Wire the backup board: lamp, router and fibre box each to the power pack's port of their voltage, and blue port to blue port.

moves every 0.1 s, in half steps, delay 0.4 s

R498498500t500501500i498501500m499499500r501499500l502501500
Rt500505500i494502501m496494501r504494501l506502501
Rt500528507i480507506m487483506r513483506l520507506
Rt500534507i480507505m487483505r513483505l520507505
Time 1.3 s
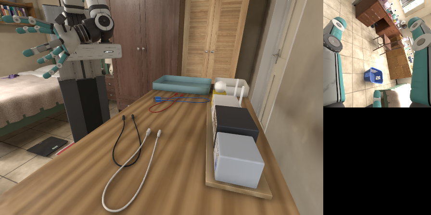C523 R395508384419529448444493583158t500410647i585472647m553573647r447573647l415472647e410405460

Rt500534504i480507503m487483503r513483503l520507503
Rt500538497i479506502m488482502r512482502l521506502
Rt500540489i481506500m489484500r511484500l519506500
Rt500539483i485505499m491487499r509487499l515505499
Rt500535477i490503498m494492498r506492498l510503498
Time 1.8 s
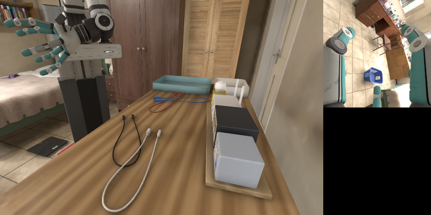C523 R396508384419529448444493583125t500434653i570478651m543559651r457559651l430478651e410405460

Rt500527480i493502497m495494497r504494497l507502497
Rt500521483i494502497m496495497r504495497l506502497
Rt500517485i494502497m496495497r504495497l506502497
Rt500516478i495502497m497496497r503496497l505502497
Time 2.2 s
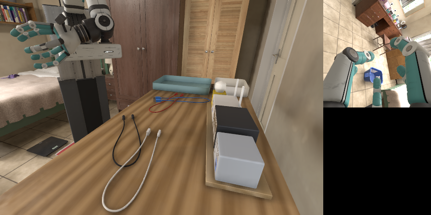C523 R396508384419529448444493583061t500484643i547485652m529540652r471540652l453485652e410405460

Rt500512480
Rt500507487
hold
R494498503
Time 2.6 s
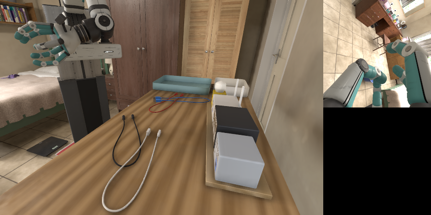C523 R396508384419529448444493583048t500516620i538488648m523533648r476533648l462488648e410405460

hold
hold
hold
hold
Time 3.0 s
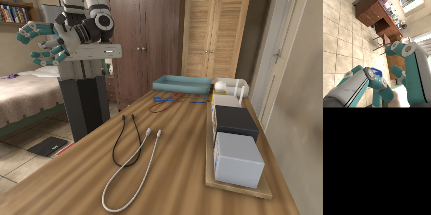C523 R396508384419529448444493583052t500528600i535489646m521530646r478530646l465489646e410405460

R498502500500502498500
R500506504499504494500
R505512508499506488500
R509516513496510484500
R516522516496514480500
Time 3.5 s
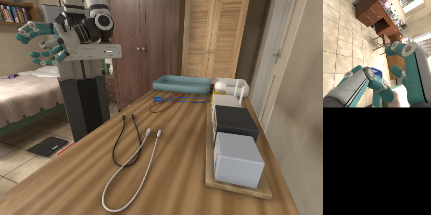C523 R395508385419529448444493583052t500528600i535489646m521530646r478530646l465489646e410405461

R522530520495518474500
R530536521495522468500
R537540526494526464500
R547544529492530461500
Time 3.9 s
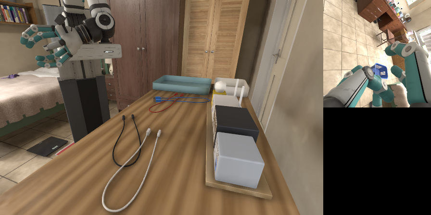C523 R397511387419535453449500586052t500528600i535489646m521530646r478530646l465489646e410405461

R558546532491532457500
R570546535491536455500
R580544536493540452500
R592542537493542450500
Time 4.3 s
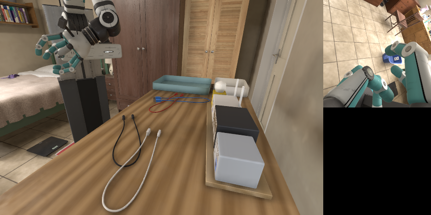C523 R405520392423552464466514593052t500528600i535489646m521530646r478530646l465489646e412406460

R602538536493546450500
R612532535493548450500
R620524534495550450500
R624516531497552450500
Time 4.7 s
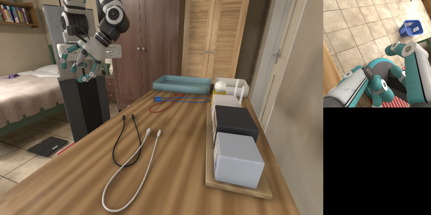C523 R422531400436574480500526597052t500528600i535489646m521530646r478530646l465489646e415407460

R625510527499552452500
R627502523501552454500
R625494521501550456500
R618486518504548457500
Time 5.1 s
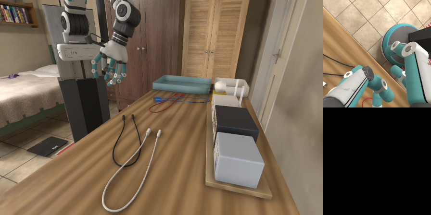C523 R448538407461592494543524587052t500528600i535489646m521530646r478530646l465489646e418408461

R612480515506546461500
R604476509506544465500
R593476508507540469500
R581474506509536471500
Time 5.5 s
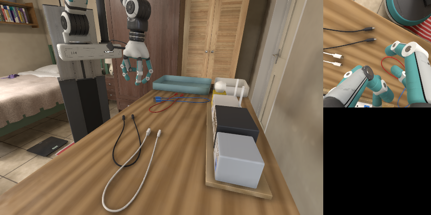C523 R476538413492600503577504564052t500528600i535489646m521530646r478530646l465489646e421410461

R569474503507530475500
R555476502506526479500
R543482504507520485500
R530484501505514487500
